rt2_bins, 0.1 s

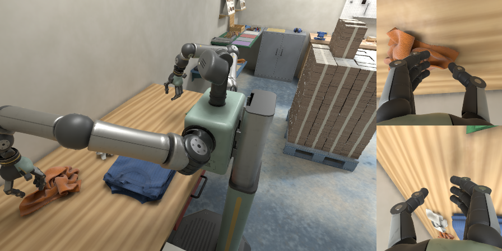R 429 -363 1041, 30 -1 -95, -93 21 -30, 45, tips 0 -32 145, 23 30 147, 0 31 147, -23 31 147. L 625 460 968, -1 -4 -100, 26 96 -4, 37, tips 0 28 145, 23 -27 147, 0 -27 146, -23 -27 146. Base. Camera -109 755 1635, 29 -78 -55, -93 -37 3

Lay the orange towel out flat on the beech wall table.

0 128 128 128 128 128 128 164 128 128 128 128 128 128 128 128 128 128 128 128 133 131 125 128 128 134 182 128 128 128 128 128 128 128 128 128 128 128 128 128 128 128
